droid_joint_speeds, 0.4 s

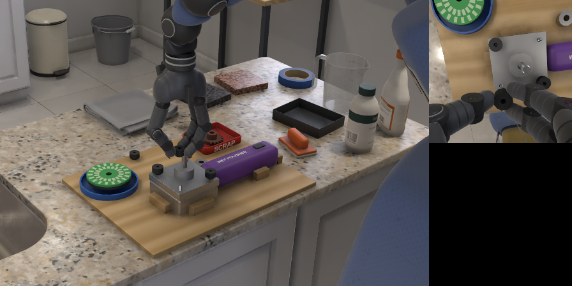R joints 135 14 -113 111 -64 36 -72, 634 59 1081, 0 0 -100, -21 -98 0, 12, tips 0 -18 176, 15 17 178, -15 17 178. Torso joints 567. Base. Camera -369 880 1784, 65 -60 -47, -66 -75 4

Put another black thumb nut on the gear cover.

[-0.08, 0.01, 0.03, 0.10, 0.04, -0.12, 0.15, 1.00, 0.000, 0.000, 0.000, 0.000, 0.000, 0.000, 0.000, 0.000, 0.000, 0.000, 0.000, 0.000, 0.000]
